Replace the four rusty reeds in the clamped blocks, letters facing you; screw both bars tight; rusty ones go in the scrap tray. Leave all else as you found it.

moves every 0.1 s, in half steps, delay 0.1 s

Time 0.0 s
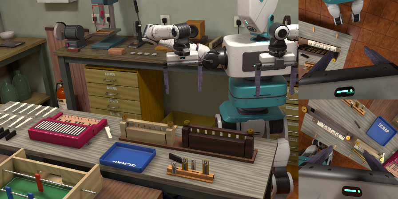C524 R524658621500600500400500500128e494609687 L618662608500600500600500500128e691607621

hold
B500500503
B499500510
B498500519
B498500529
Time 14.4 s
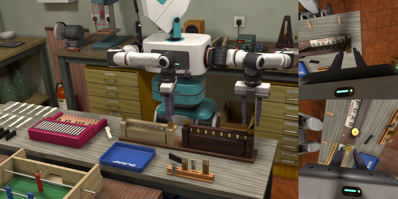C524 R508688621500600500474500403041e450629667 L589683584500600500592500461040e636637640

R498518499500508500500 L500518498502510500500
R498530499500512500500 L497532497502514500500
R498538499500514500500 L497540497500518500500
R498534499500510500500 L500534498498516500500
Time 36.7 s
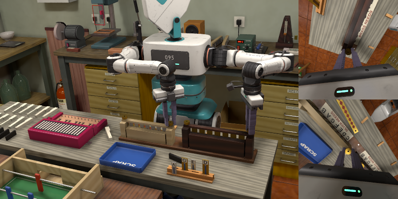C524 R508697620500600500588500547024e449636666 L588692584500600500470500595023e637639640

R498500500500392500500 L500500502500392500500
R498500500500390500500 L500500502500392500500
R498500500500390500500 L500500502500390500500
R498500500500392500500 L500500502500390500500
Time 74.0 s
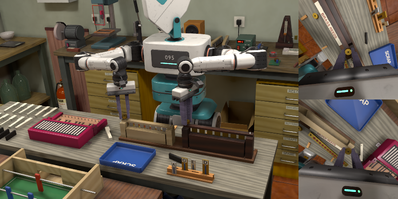C524 R454697644500600500404500473025e404641698 L526692612500600500450500414025e601625619

R500500500500436500500 L500500500500436500500
R500500498500482500500 L500500500500482500500
R500500500500538500500 L500500500500540500500
R500500500500584500500e499492502 L500500500500586500500
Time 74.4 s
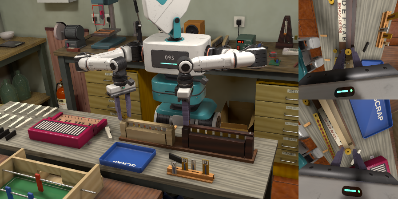C524 R454697644500600500409500458038e404642698 L526692612500600500463500407038e601625619

R500500500500604500500 L500500500500604500500
R500500500500608500500 L500500500500608500500
R500500500500606500500 L500500500500608500500
R500500500500606500500e500490502 L500500500500606500500e502504500
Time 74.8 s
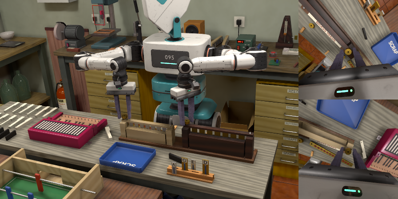C524 R454697644500600500407500536038e404640698 L526692612500600501407500462038e601628618

R500500500500606500500 L500500500498606500500
R500500500500606500500 L500500500498608500500
R500500500500606498500 L500500500500608500500
R500500500500606498500 L500500500500606500500
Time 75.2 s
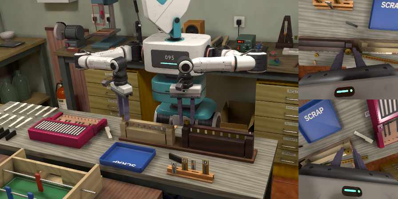C524 R454697644500600500462500593038e403639699 L526692612500600500409500542038e601630618

R500500500500606500500e500486502 L500500500500606500500
R500500500500608500500 L500500500500608498500
R500500500500608500500 L500500498500608498500e500504498
R500500500500606500500 L500500498500608500500
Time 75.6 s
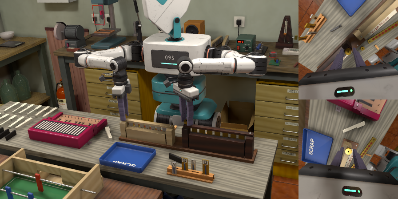C524 R454697644500600500542500591038e403637699 L526692612500600500469500595038e600632617

R500500500500606500500 L500500500500606500500
R500500500500606500462 L500500500500606500500
R500500500500606500500 L500500500500608500500
R500500500500598500500 L500500500500608500500e502506500
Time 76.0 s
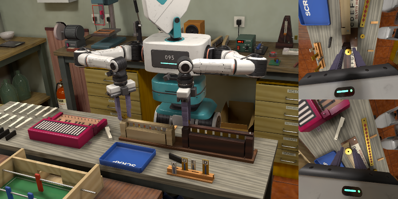C524 R454697644500600500595500532038e404636699 L526692612500600500548500588038e600634617

R500500500500560500500 L500500500500606500500
R500500500500522500500 L500500500500606500500
L500500500500608500500
L500500500500608500462e500500500
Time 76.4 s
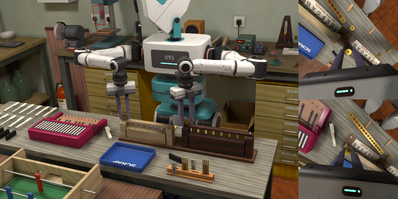C524 R454697644500600500600500505024e404635699 L526692612500600501597500524038e600636617

L500500500498606499500
L500500500498600499500
L500502500500562500500
L500500500500520500500
